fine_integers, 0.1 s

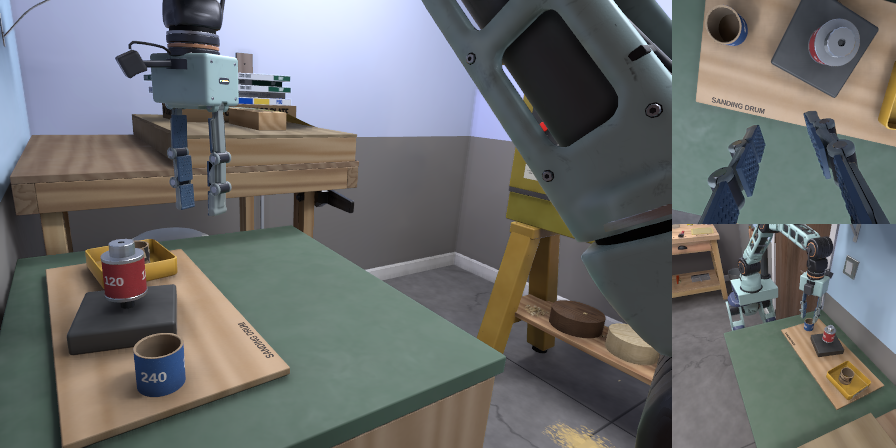R 601 94 207, 0 0 -100, 87 50 0, 46. Base. Camera 13 257 347, 80 -53 -28, -54 -84 5
60120,9363,20680,-15698,-27205,19,4567,0,0,0

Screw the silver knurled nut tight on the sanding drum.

done
